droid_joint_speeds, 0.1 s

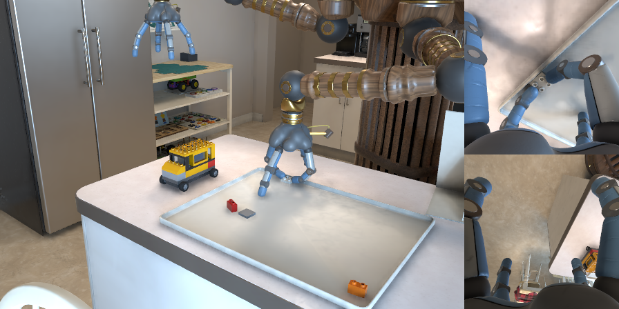R joints 50 107 -84 82 106 -98 -56, 751 -350 1233, 0 0 -100, 0 100 0, 195, tips 0 -110 179, 109 0 179, 0 109 179, -109 0 179. L joints 63 86 -104 126 78 -81 3, 538 271 923, 0 0 -100, -47 88 0, 25, tips 0 22 162, 127 0 172, 0 -22 163, -131 0 169. Torso joints 340. Base. Camera 1128 1309 1439, -35 -87 -35, -93 37 1

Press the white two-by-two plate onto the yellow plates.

[0.00, 0.00, 0.00, 0.00, 0.00, 0.00, 0.00, 0.00, 0.000, 0.000, 0.000, 0.000, 0.000, 0.000, 0.000, 0.000, 0.000, 0.000, 0.000, 0.000, 0.00, 0.01, 0.02, 0.03, 0.02, -0.02, 0.03, 0.95, 0.000, 0.000, 0.000, -0.012, 0.000, 0.017, 0.000, 0.000, 0.000, 0.018, -0.001, 0.012, 0.000, 0.000, 0.000, 0.00]
